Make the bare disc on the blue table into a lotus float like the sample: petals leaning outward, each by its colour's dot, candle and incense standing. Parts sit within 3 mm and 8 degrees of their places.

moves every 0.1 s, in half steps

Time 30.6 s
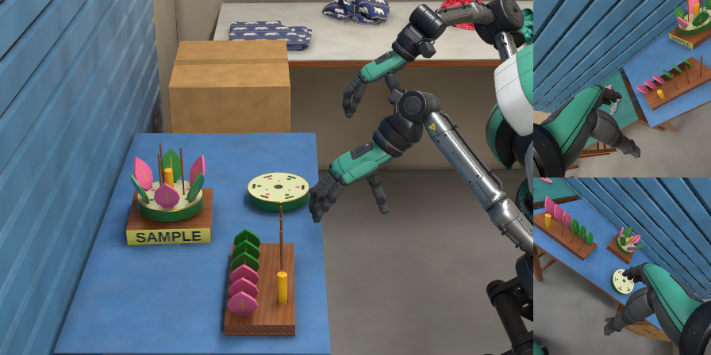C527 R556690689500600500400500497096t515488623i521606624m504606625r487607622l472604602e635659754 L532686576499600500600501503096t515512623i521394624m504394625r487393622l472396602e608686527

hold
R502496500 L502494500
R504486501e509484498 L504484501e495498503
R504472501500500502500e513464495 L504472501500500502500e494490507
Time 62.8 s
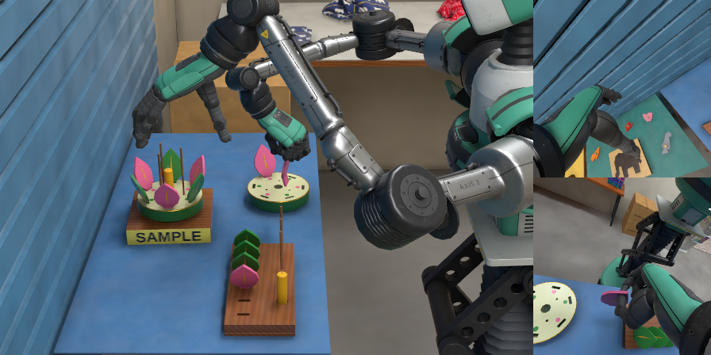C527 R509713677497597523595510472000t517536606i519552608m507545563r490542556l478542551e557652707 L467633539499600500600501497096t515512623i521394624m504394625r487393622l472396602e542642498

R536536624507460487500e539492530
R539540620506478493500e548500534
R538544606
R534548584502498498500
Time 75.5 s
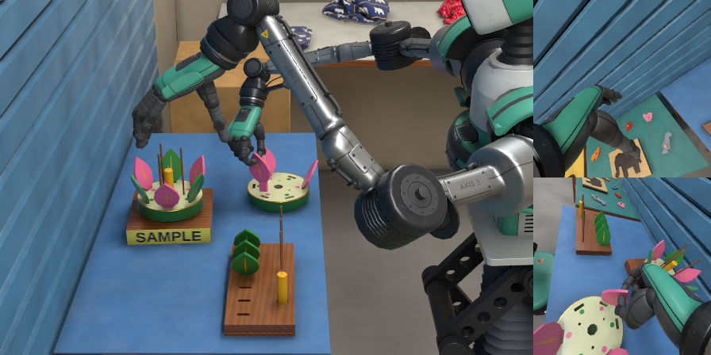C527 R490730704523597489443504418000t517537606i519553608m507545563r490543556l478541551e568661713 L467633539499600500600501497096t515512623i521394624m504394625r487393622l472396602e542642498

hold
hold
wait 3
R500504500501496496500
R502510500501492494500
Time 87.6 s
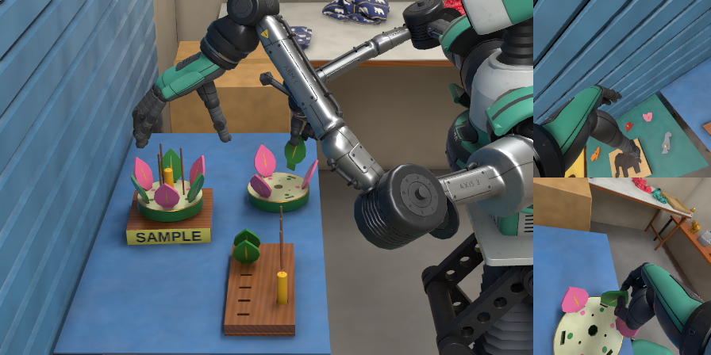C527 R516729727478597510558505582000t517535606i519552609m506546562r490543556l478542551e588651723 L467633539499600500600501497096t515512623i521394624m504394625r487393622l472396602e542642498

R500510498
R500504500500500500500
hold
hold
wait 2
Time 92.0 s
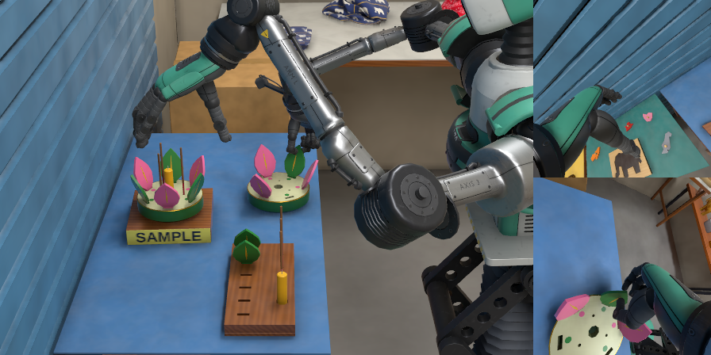C527 R516738732484596475562529573008t517531607i518563608m506544572r490541563l478540557e587652722 L467633539499600500600501497096t515512623i521394624m504394625r487393622l472396602e542642498

R506468509m500500502l501499502
R508454502500490500500m500500501r500500502l501500501
R509440484500474502500
R507434456498456502500
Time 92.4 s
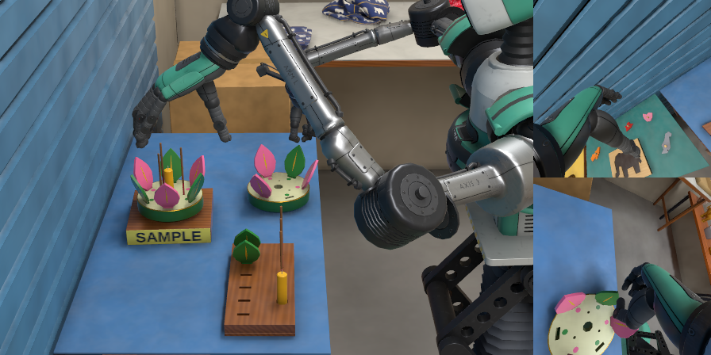C527 R517729732485595474556530578007t517531607i518563608m506544574r490541565l479539559e592650724 L467633539499600500600501497096t515512623i521394624m504394625r487393622l472396602e542642498

R502432429498438502500
R496440411498424500500
R489454406498418500500
R482468407498414500500
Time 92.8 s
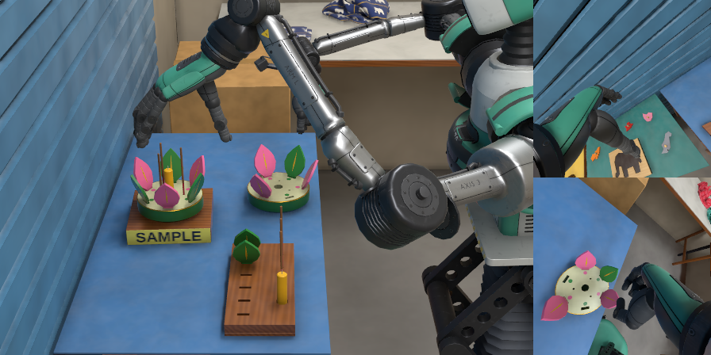C527 R517716715500595469510531595007t517531607i518563608m506544574r490541565l479539559e596647724 L468633539499600500600501497096t515512623i521394624m504394625r487393622l472396602e542642498

R478478408496414499500
R475486411496416499500
R475492413496416499500
R474498417496416499500
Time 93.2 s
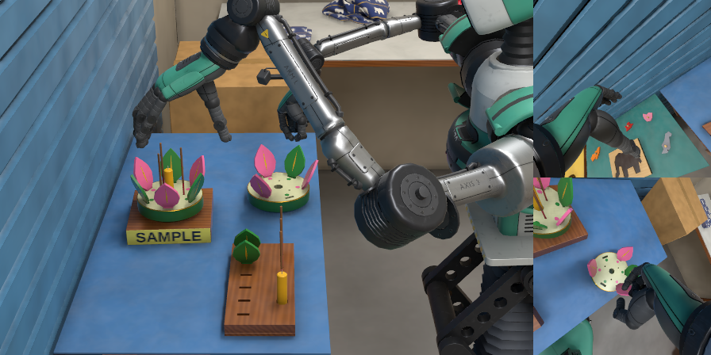C527 R512713696520594473453533582007t517531607i518563608m506544574r490541565l479539559e592648724 L467633539499600500600501497096t515512623i521394624m504394625r487393622l472396602e542642498

R474502419498416498500e464502495
R474504419498414498500e455504489
R472504419498414498500e455504489
R472510419498416498500e448508483
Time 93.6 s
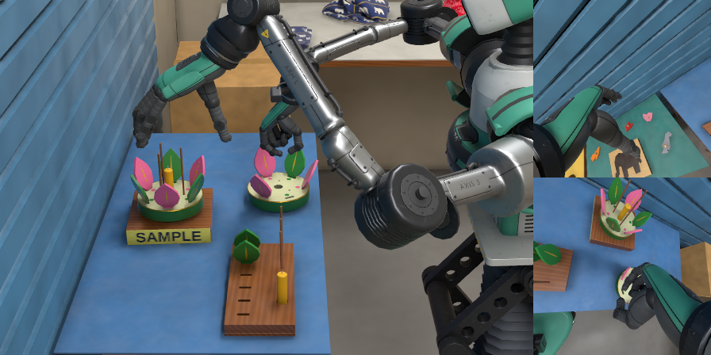C527 R507714679535593490415536538007t517531607i518563608m506544574r490541565l479539559e583649722 L467633539499600500600501497096t515512623i521394624m504394625r487393622l472396602e542642498

R471510421498416498500e447508481
R473514421498416498500e444508476
R471516421500416498500
R470516418500416498500
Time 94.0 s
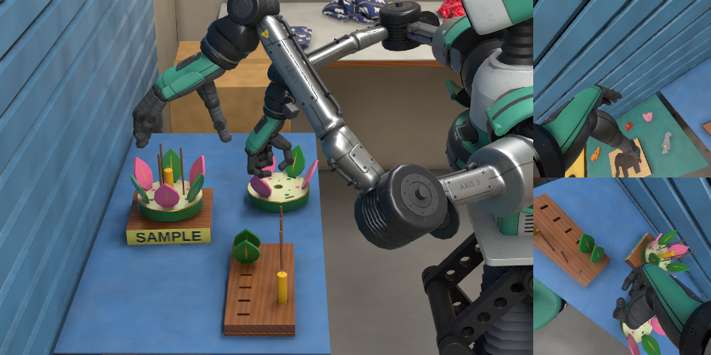C527 R501717664537592512410539482007t517531607i518563608m506544574r490541565l479539559e570651716 L467633539499600500600501497096t515512623i521394624m504394625r487393622l472396602e542642498

R471518414500416498500
R471520412500416498500
R469522410500416500500
R466526405502416500500
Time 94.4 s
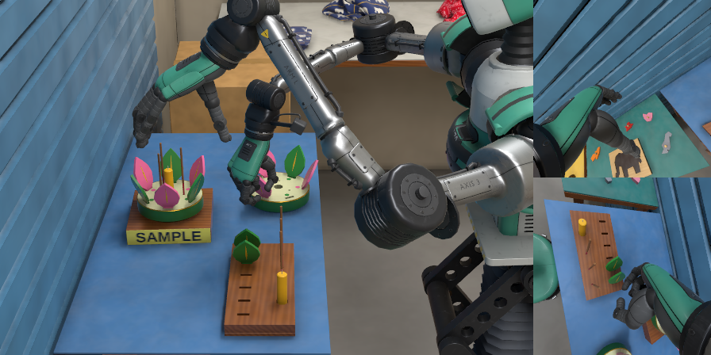C527 R494721646525591532438541433007t517531607i518563608m506544574r490541565l479539559e555655705 L467633539499600500600501497096t515512623i521394624m504394625r487393622l472396602e542642498

R465530401502418500500e429516418
R468532406502426500500e438514416
R472534419502442502500
R481534445500460502500
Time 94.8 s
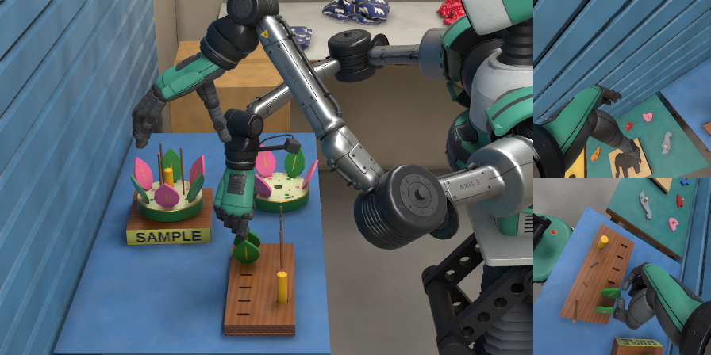C527 R486728627505590542481542412007t517531607i518563608m506544574r490541565l479539559e542659688 L467633539499600500600501497096t515512623i521394624m504394625r487393622l472396602e542642498

R490530480500478502500
R498522502
R501514506500498500500
hold
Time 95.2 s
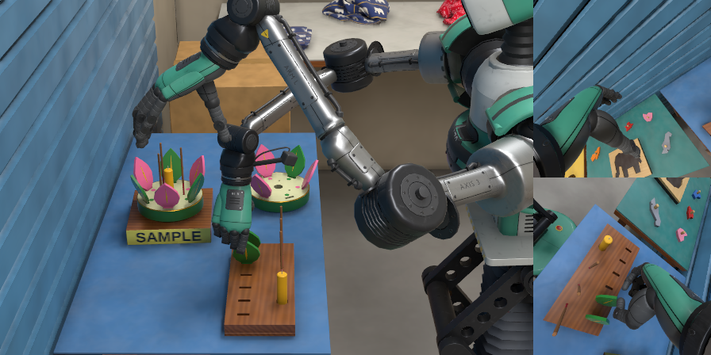C527 R484733624501590543490542410007t517531607i518563608m506544574r490541565l479539559e540661684 L467633539499600500600501497096t515512623i521394624m504394625r487393622l472396602e542642498

hold
hold
hold
R500518510
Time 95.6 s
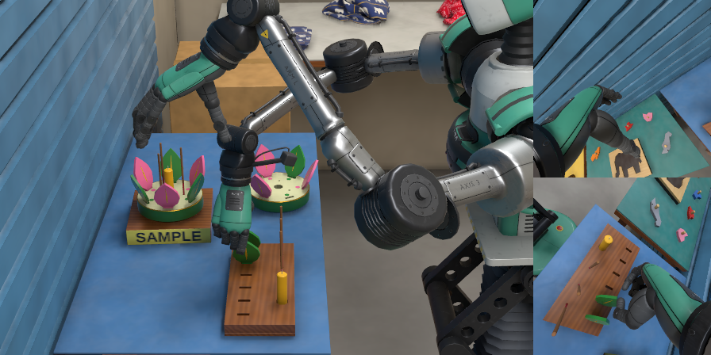C527 R484733624501590543490542410007t517531607i518563608m506544574r490541565l479539559e540661684 L467633539499600500600501497096t515512623i521394624m504394625r487393622l472396602e542642498

R500536518
R502538521
R501528515
R500516508
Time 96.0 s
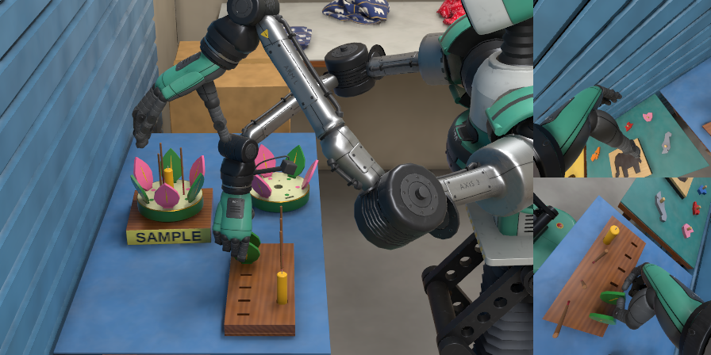C527 R484740628501591542490542410007t517531607i518563608m506544574r490541565l479539559e541664685 L467633539499600500600501497096t515512623i521394624m504394625r487393622l472396602e542642498

R501508504
hold
R500500500
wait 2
Rt500504500i501495500
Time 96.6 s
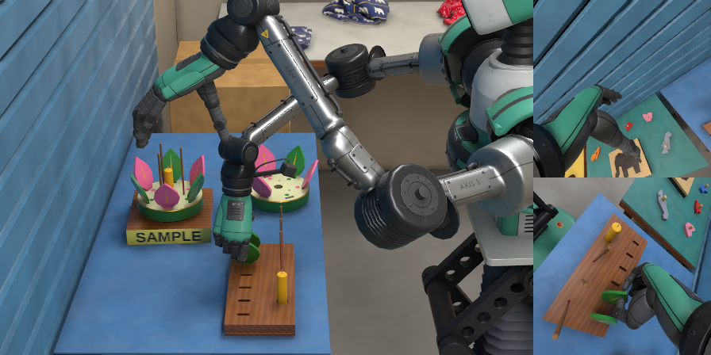C527 R484741628501590543490542410007t517531607i518563608m506544574r490541565l479539559e542665685 L467633539499600500600501497096t515512623i521394624m504394625r487393622l472396602e542642498

hold
Ri500495500
Rt500499500i500495500
Rt500497500i500495500
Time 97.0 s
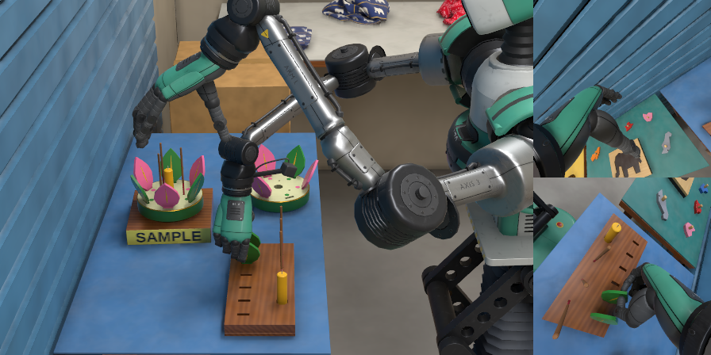C527 R484741628501590543490542410002t517534607i518558608m506544574r490541565l479539559e542665685 L467633539499600500600501497096t515512623i521394624m504394625r487393622l472396602e542642498

Rt500497499i501494499
Rt500500499i500499499
Rt501506497i501496497m500500499r500500499
Rt500502500i500498500m499500500r500500501
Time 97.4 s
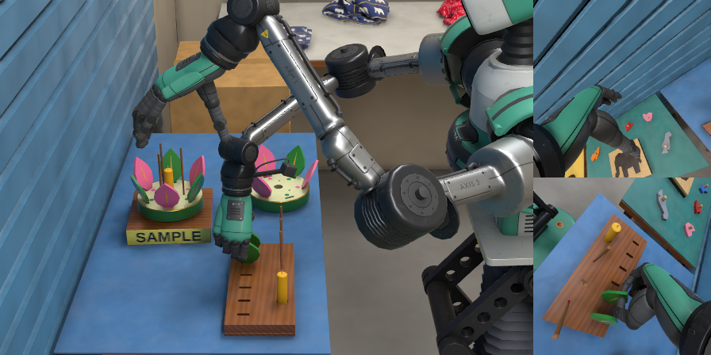C527 R484741628501590543490542410000t517534606i519554607m507544574r490541565l479539559e542665685 L467633539499600500600501497096t515512623i521394624m504394625r487393622l472396602e542642498

Rt500502501
Rt501505498i501495498m500500499r500500499l500500499
Rt501512494i502490493m500500497r500500497l500500497
Rt502516490i503486489
Rt502515491m500500497r500500497
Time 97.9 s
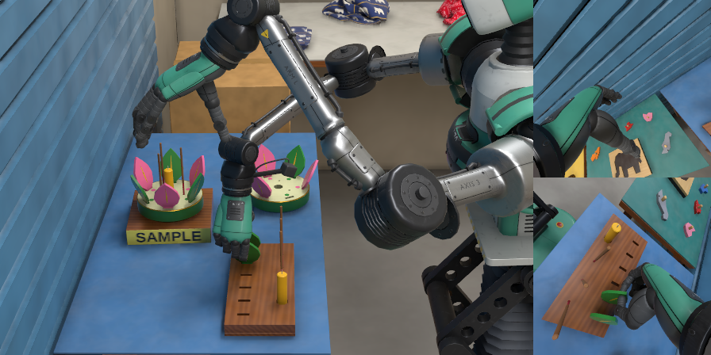C527 R484741628501591543490542410000t518536606i520552608m506544571r490541563l478539557e542665685 L467633539499600500600501497096t515512623i521394624m504394625r487393622l472396602e542642498

R500496500t502517491i503484489m500500497r500500497l501501498
R502488500m500500497l501501498
R500476500m500500497r500500497l501501498
R500464500m500500497l500500498
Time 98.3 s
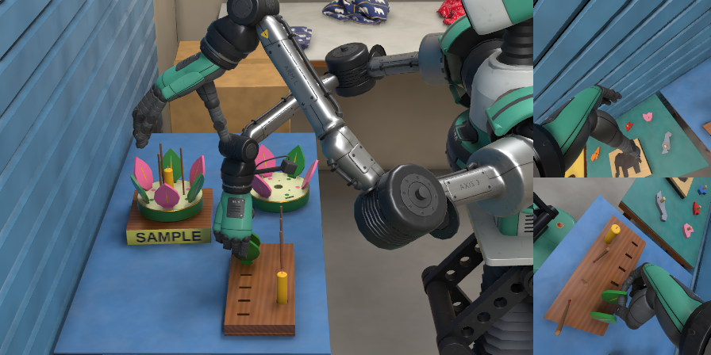C527 R484739628501591542490542410000t517536606i519553608m506544568r490541560l479540555e542664686 L467633539499600500600501497096t515512623i521394624m504394625r487393622l472396602e542642498

R493454493m500500497r500501497l500500498e496476501
R484444478e485472485
R465434472500500500500i504484487m500501497r500501498l500501498
R443424480
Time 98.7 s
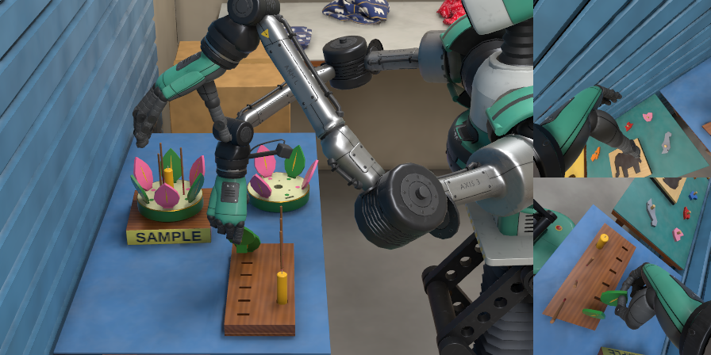C527 R480727625501591542490542410000t517536606i519553609m506544564r490541558l478541552e539659683 L467633539499600500600501497096t515512623i521394624m504394625r487393622l472396602e542642498

R433426517498510500500
R443442568495524497500r500501499
R459462612489540496500
R477476634485556495500e535490570
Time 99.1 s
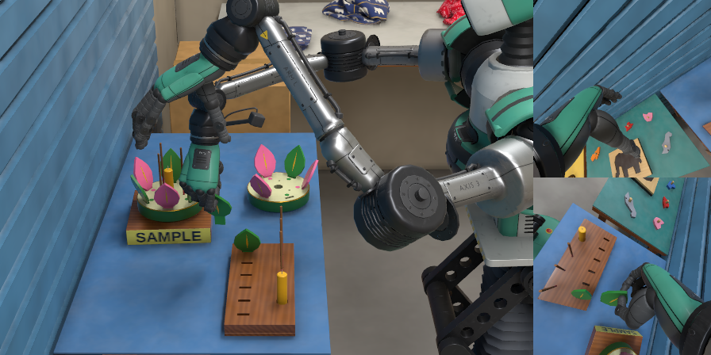C527 R469715636509592538476539411000t517536606i519553609m506545563r490542556l478541551e539655684 L467633538499600500600501497096t515512623i521394624m504394625r487393622l472396602e542642498

R490488637480566496500e550494584
R501494635478574498500e562500588
R509500635478578499500e572504588
R516504632477578503500e581506584
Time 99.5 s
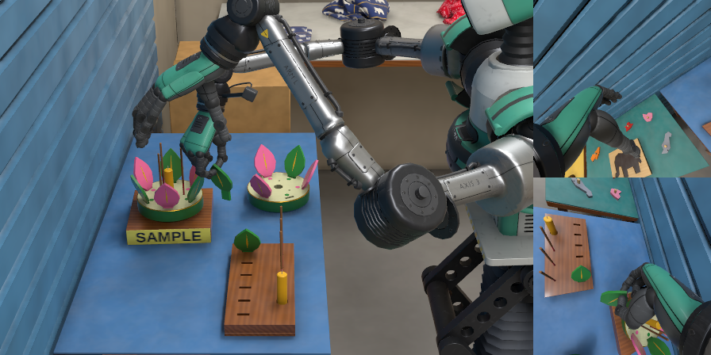C527 R469714664524596514433527430000t517536606i519553609m506545563r490542556l478541551e551655702 L467633539499600500600501497096t515512623i521394624m504394625r487393622l472396602e542642498

R522506631478578506500e592504578
R528508632480578510500e598498571
R532514631482576510500e600492561
R539518628483570513500e598490551
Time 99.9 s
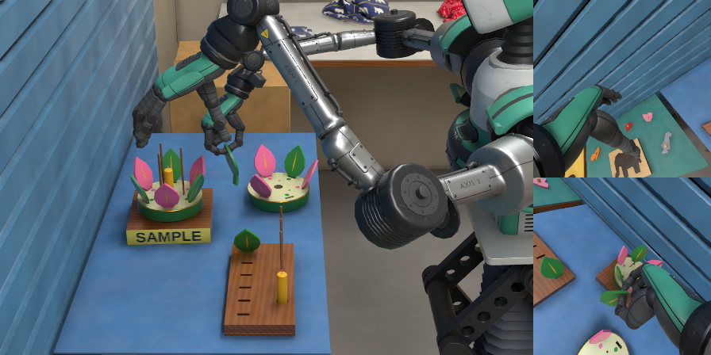C527 R475716691517597486404514475000t517536606i519553609m506545563r490542556l478541551e572654717 L467633539499600500600501497096t515512623i521394624m504394625r487393622l472396602e542642498

R542524623487558512500e584486538
R543528617492544511500
R539536600494528507500
R533544576498512502500
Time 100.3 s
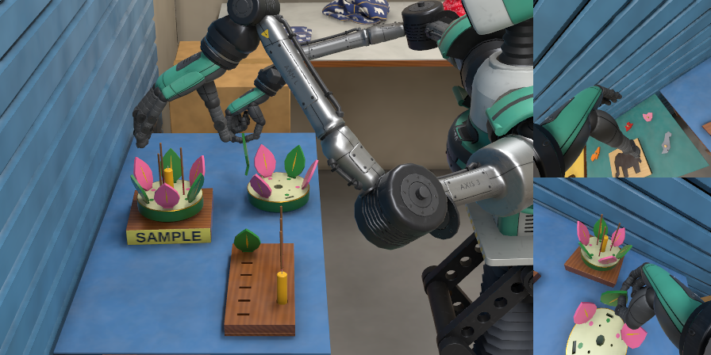C527 R483722715503597475400505508000t517536606i519553609m506545563r490542556l478541551e587652722 L467633539499600500600501497096t515512623i521394624m504394625r487393622l472396602e542642498

R521542547
R510534520
R504522503
R500512498
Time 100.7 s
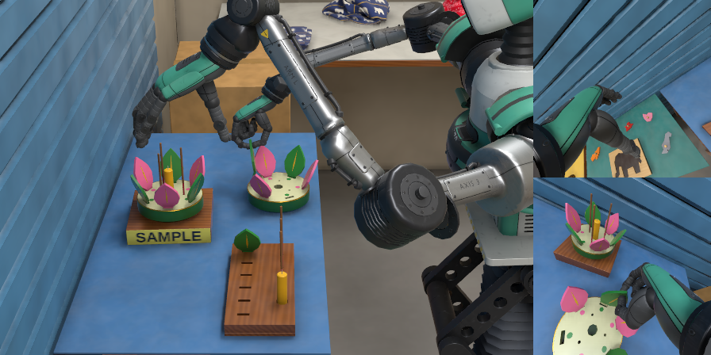C527 R486729721504597475401506509000t517536606i519553609m506545563r490542556l478541551e588653722 L467633539499600500600501497096t515512623i521394624m504394625r487393622l472396602e542642498

R500504500t503515491i504483486r500501499
hold
R500500500500502500500
hold
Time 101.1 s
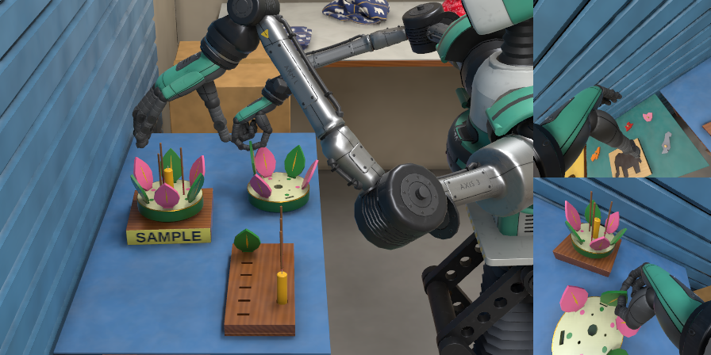C527 R486730721503597475401506509000t517536606i519553609m506545563r490543556l478541551e587654722 L467633539499600500600501497096t515512623i521394624m504394625r487393622l472396602e542642498

hold
hold
R502502500
R502506500
R502510500500502500500
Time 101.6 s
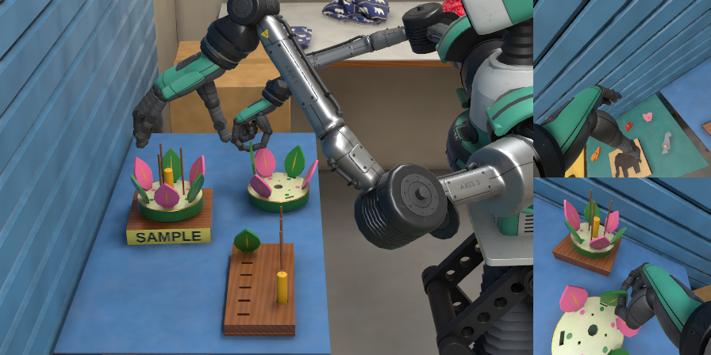C527 R486731721503597475401506510000t517536606i519553609m506545563r490543556l478541551e587654722 L467633539499600500600501497096t515512623i521394624m504394625r487393622l472396602e542642498

R502510500
R502508500
R502508500
R502504502
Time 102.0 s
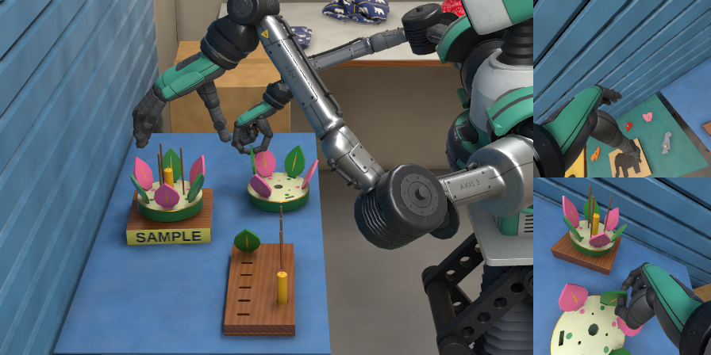C527 R487733721503597475401506510000t517536606i519553609m506545563r490543556l478541551e587654722 L467633539499600500600501497096t515512623i521394624m504394625r487393622l472396602e542642498

R503502505
R503500507500500498500
R501500504501500496500
R495502497508500491500
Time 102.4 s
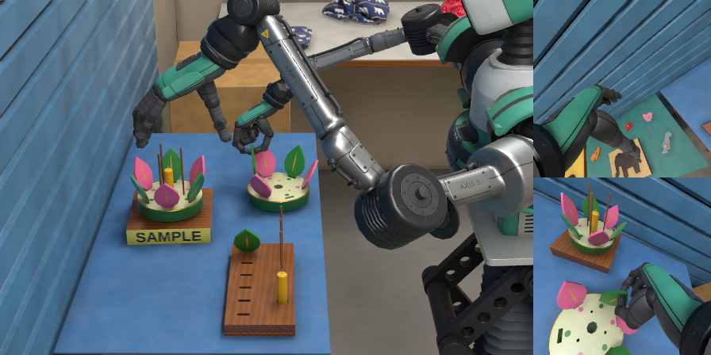C527 R487733722505597476401508511000t517536606i519553608m506545563r490543556l478541551e587654722 L467633539499600500600501497096t515512623i521394624m504394625r487393622l472396602e542642498

R490506490515502485500
R485508483520504480500
R482508480523504476500
R480512480524502474500
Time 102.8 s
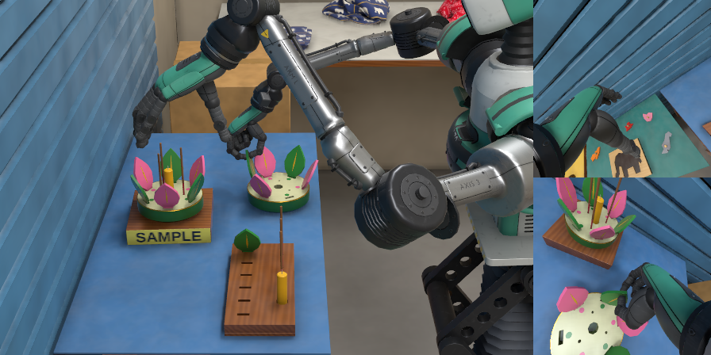C527 R484735719520598490403521515000t517536606i519553608m506545563r490543556l478541551e580656720 L467633539499600500600501497096t515512623i521394624m504394625r487393622l472396602e542642498

R479516481521502476500
R484516487514500480500
R489514494507500487500
R496508499
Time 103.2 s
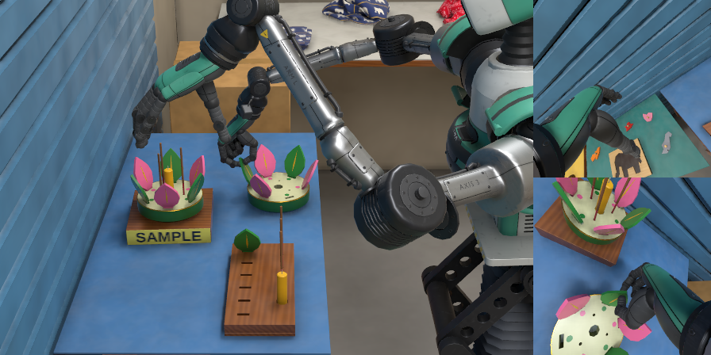C527 R482738717532595498407532518000t517536606i519553608m506545563r490543556l478541551e570658715 L467633539499600500600501497096t515512623i521394624m504394625r487393622l472396602e542642498

R500504500
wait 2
Rt503515492i504483485
hold
R500500500t502511495i503486490
